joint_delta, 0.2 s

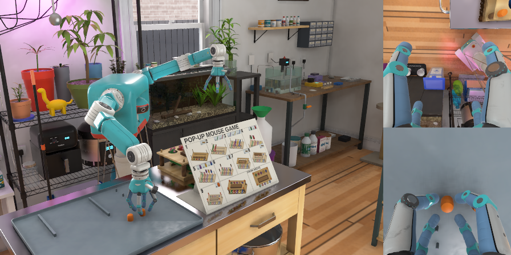R joints 31 95 -62 53 -64 70 -40, 290 -780 949, -1 0 -100, -100 -3 1, 38, tips 0 -26 123, 25 0 124, 0 26 123, -26 0 123. L joints 107 29 -70 52 -78 106 -42, 541 94 1226, 0 0 -100, 0 -100 0, 126, tips 0 73 123, 73 0 123, 0 -73 123, -73 0 123. Torso joints 508. Base. Camera 601 -1956 1625, -10 95 -29, 100 10 -2

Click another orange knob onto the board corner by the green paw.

R494492499495501492498491t500505500i494500500m500495500r505500500 B500500500
